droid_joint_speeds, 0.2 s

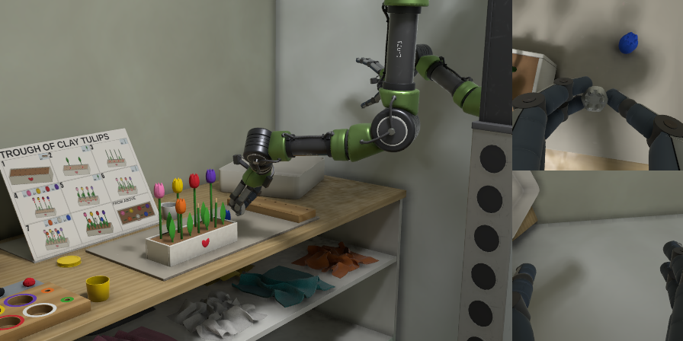R joints 4 -12 130 0 -75 0, 572 -253 372, 99 -7 -12, 12 0 99, 126, tips 0 -75 146, 12 74 147, -12 74 147. L joints 28 -7 92 48 -74 55, 501 334 80, 49 12 -86, 23 -97 0, 15, tips 0 16 144, 12 -14 146, -12 -19 147. Torso joints 776. Base. Camera -872 1472 611, 73 -64 -23, -66 -75 0

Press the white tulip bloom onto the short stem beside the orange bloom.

[0.00, 0.00, 0.00, 0.00, 0.00, 0.00, 0.00, 0.000, 0.000, 0.000, 0.000, 0.000, 0.000, 0.000, 0.000, 0.000, 0.37, -0.28, 0.66, -0.08, -0.25, 0.34, 1.00, 0.000, -0.016, -0.016, 0.000, 0.011, -0.008, 0.000, 0.011, -0.010, 0.000, 0.000, 0.000, 0.00]
